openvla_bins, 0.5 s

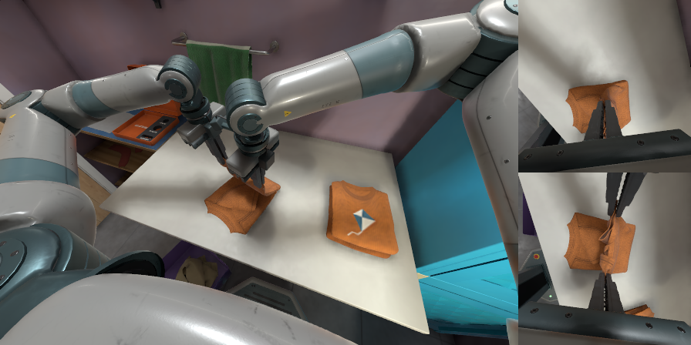R 0 28 506, 7 51 85, 61 -70 37, 3. L -119 -45 565, 17 57 80, 61 -70 37, 6. Base. Head 18 50. Camera 568, 0 -64 -77

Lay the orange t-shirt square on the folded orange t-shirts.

111 163 137 122 125 131 0 111 164 137 122 123 130 14 128 128 128 128 128
